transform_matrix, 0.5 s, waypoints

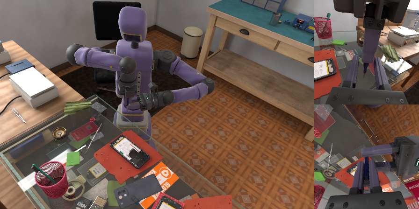R 339 -27 126, -1 -1 -100, -26 97 -1, 9. L 338 -22 103, 26 -97 0, -97 -26 0, 28. Camera 1036 -11 788, -71 11 -69, 7 99 9
right matrix: -0.966 -0.259 -0.006 0.339 -0.259 0.966 -0.007 -0.027 0.007 -0.005 -1.000 0.126; gripper: 0.009
left matrix: 0.002 -0.966 0.260 0.338 0.002 -0.260 -0.966 -0.022 1.000 0.002 0.001 0.103; gripper: 0.028

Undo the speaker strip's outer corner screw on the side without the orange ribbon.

right matrix: -0.966 -0.259 -0.006 0.340 -0.259 0.966 -0.007 -0.027 0.007 -0.005 -1.000 0.125; gripper: 0.000
left matrix: 0.002 -0.966 0.260 0.338 0.001 -0.260 -0.966 -0.023 1.000 0.002 0.001 0.103; gripper: 0.000
